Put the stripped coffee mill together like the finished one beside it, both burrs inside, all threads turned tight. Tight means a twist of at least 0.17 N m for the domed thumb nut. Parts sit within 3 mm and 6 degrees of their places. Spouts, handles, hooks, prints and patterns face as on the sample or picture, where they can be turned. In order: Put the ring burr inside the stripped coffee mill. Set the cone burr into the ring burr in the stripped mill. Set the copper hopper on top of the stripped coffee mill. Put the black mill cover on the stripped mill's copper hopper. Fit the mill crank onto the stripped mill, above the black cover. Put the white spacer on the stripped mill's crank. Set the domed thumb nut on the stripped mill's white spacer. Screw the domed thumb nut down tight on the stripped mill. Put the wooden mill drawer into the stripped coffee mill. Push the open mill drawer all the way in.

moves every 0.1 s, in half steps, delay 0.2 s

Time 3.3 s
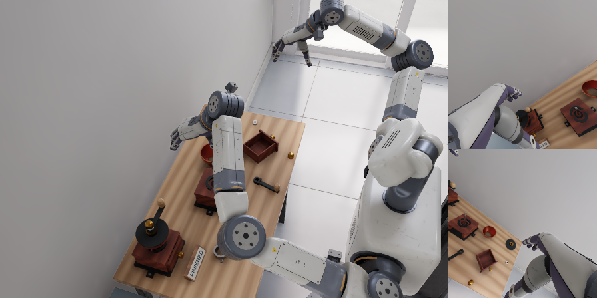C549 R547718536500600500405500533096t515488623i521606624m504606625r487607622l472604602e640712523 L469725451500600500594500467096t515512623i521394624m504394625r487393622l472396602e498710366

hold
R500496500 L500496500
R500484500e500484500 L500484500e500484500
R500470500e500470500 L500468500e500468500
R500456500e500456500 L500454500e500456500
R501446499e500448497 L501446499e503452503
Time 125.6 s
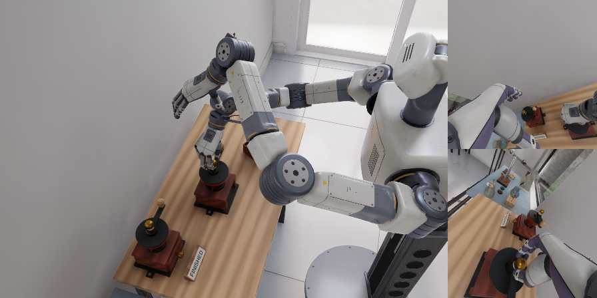C549 R476781480499600500443500418019t515529625i524563626m506564625r490540565l479539559e555760537 L474696459500600500600500493096t515512623i521394624m504394625r487393622l472396602e524681385

Rr500500497
Rr500500497l500500498
Rr500500497l500500498
R501500499500504500500
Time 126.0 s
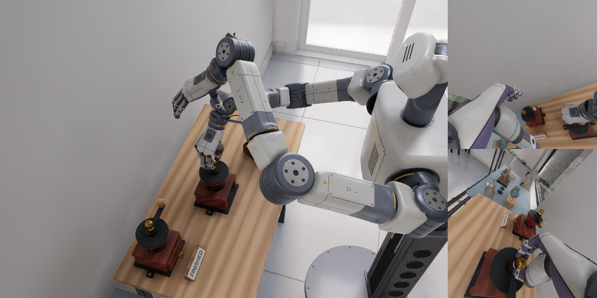C549 R476781480499600500443500418018t515530624i525562626m507564625r490540561l479540555e555760537 L474696459500600500600500493096t515512623i521394624m504394625r487393622l472396602e524681385

R501500499500522500500m499487494r500501497l500501498
R500500500500544500500
R500500500500556500500
R500500500500558500500t505528489r500501499l500501499
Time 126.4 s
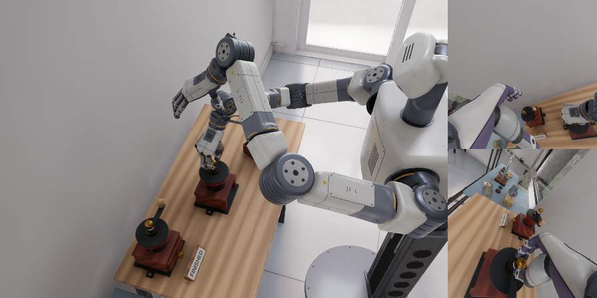C549 R476781480499600500435500424018t514530624i525561626m507564625r490540558l479540553e557761538 L474696459500600500600500493096t515512623i521394624m504394625r487393622l472396602e524681385

R500500500500552500500
R499500501500546500500t509528489i496487495r499501499l500501499
R499500501500542500500
R499500501500540500500t511528489r500501499
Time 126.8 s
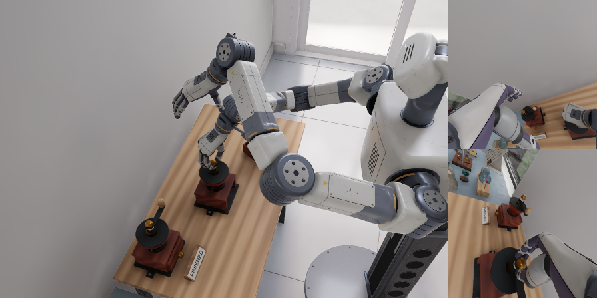C549 R476781479499600500411499454017t510531624i525560625m507565625r490541557l478541552e559764537 L474696459500600500600500493096t515512623i521394624m504394625r487393622l472396602e524681385

R499500501500542500500
R499500501500540500500t513528489r500501499
R500500503501530499500
R500498503501520499500
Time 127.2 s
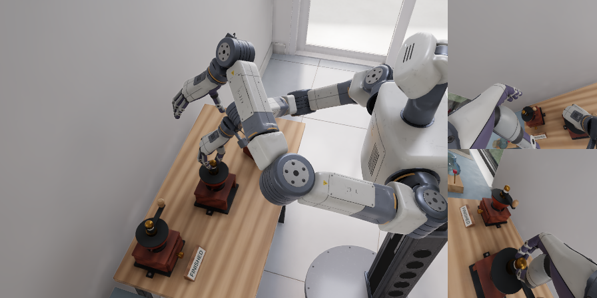C549 R476781479499600500402499482017t510531624i525560626m507565625r490542556l478542551e558767533 L474696459500600500600500493096t515512623i521394624m504394625r487393622l472396602e524681385

R500500503500516500500
R499500504500516500500t515528489i496486494m499484493
R499500504500516500500
R500500503501514499500
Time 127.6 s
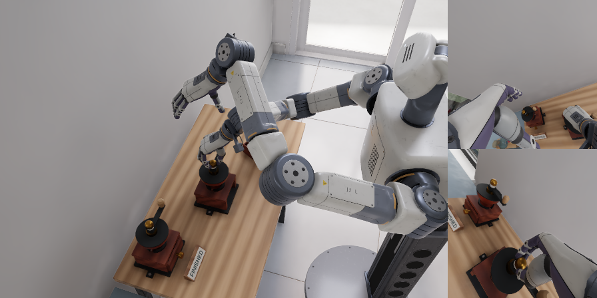C549 R476781479499600500400499495017t510531624i525560626m507565625r490543556l478542551e558767531 L474696459500600500600500493096t515512623i521394624m504394625r487393622l472396602e524681385

R500500503501514499500
R499500501500500500500
R500500503
Rt500523491m498484493
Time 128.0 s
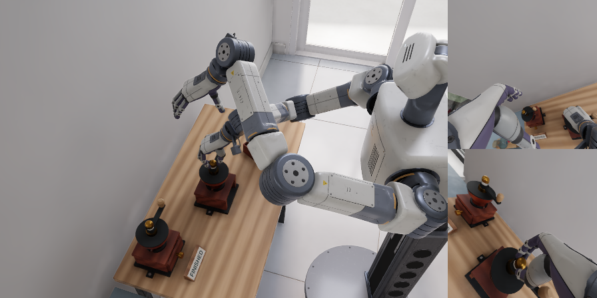C549 R476781479499600500400499505016t518531624i524560625m507565625r490543556l478542551e557768529 L474696459500600500600500493096t515512623i521394624m504394625r487393622l472396602e524681385

Rt491512494i498490496m499488495
Rt491506498i498489496m499488495
R504498501500500500500m500488495
Rt491507497i499489496
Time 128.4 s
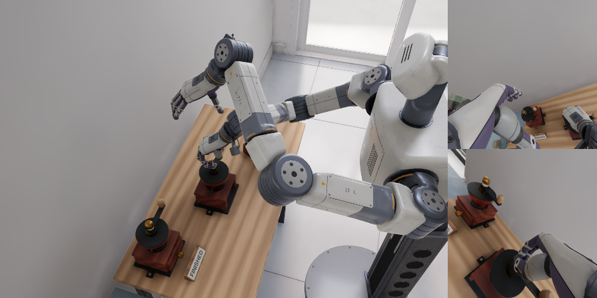C549 R475782478499600500400499503000t528551617i522556624m506561624r490543556l478542551e557768529 L473697459500600500600500493096t515512623i521394624m504394625r487393622l472396602e524681385

Rt492509496i499489496m500487495
hold
Ri498488496
Rt492506497i498491496m499489495r500500501
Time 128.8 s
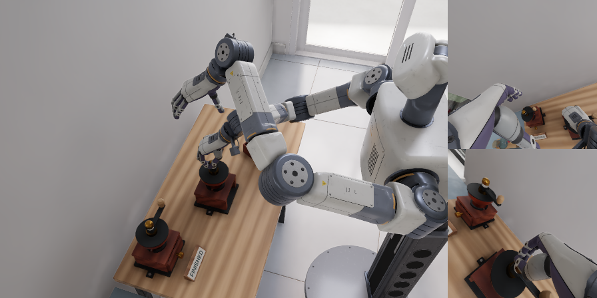C549 R474781478498600499400498503000t527550618i523555625m507560625r490543556l478542551e556768529 L473697459500600500600500493096t515512623i521394624m504394625r487393622l472396602e524681385

R507500504t492491502i500502499m499499498r500498503l501499503
Rt490475505i501514501m500510500r500498506l501497505
Rt489469506i501517502m500513501r500498509l500498504
Rt488467506i500514501m500513501
Rt486471504m500506500l500500502
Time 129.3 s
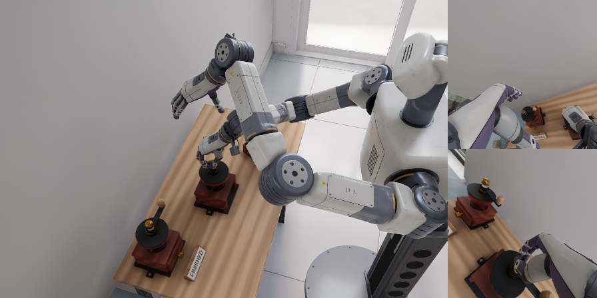C549 R474781478498600499400498503013t525539620i524568626m506568625r490540562l478539555e556768529 L473696458500600500600500493096t515512623i521394624m504394625r487393622l472396602e524681385

Rt493490501
Rt499501500
Rt502507500i501499499l501500502
hold
